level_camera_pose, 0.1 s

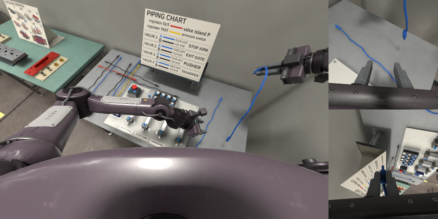R 388 348 359, -50 71 49, -34 36 -87, 11. L 194 569 202, 71 70 8, 11 0 -99, 44. Base. Head 0 62. Camera 1564, 0 88 47, 100 0 0
R597587340450571549466536413011 L548642300571570508511500401044 B500500500 E500500

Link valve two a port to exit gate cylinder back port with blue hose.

R596585339449570549465535413000 E499500
